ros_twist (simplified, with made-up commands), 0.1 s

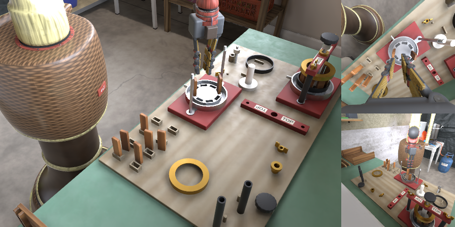R 538 67 930, 0 0 -100, 84 54 0, 21. Camera 663 -780 1530, -19 70 -69, 96 26 0

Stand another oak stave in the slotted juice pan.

twist: {linear: {x: -0.165, y: -0.140, z: -0.030}, angular: {x: 0.01, y: -0.03, z: 0.59}}
gripper: {position: 0.022}
